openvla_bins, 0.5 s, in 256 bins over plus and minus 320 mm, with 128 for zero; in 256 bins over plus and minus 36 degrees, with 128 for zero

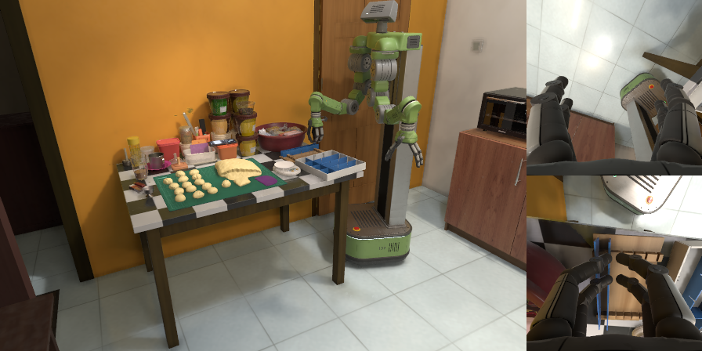R 321 -217 2242, 3 92 38, 55 30 -78, 4, tips 18 -10 147, 18 10 147, -18 10 146, -18 -10 146. L 658 -71 1697, 4 92 38, -74 -23 63, 126, tips 18 74 147, 18 -74 147, -18 -74 147, -18 74 147. Base. Camera 754, -4 -92 -39

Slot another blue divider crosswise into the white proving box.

129 126 131 128 139 133 10 128 128 128 128 128 128 128 128 128 128 128 128 128 128 128 128 128 128 255 128 128 128 128 128 128 128 128 128 128 128 128 128 128 128
